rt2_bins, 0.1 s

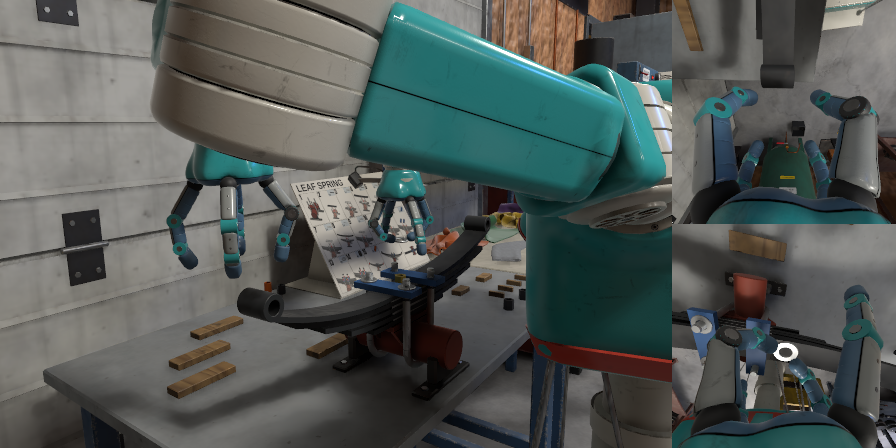R 375 -47 194, 0 1 -100, -67 -74 0, 21, tips 0 -18 111, 80 0 120, 0 17 111, -79 0 120. L 376 367 261, -1 -1 -100, -78 -63 1, 77, tips 0 45 123, 45 0 123, 0 -45 123, -45 0 123. Base. Camera 18 755 381, 51 -84 -17, -86 -52 -3

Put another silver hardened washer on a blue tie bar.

0 114 136 127 128 128 121 242 128 128 128 128 128 128 128 128 128 128 128 128 128 128 128 128 128 128 100 128 128 128 128 128 128 128 128 128 128 128 128 128 128 128
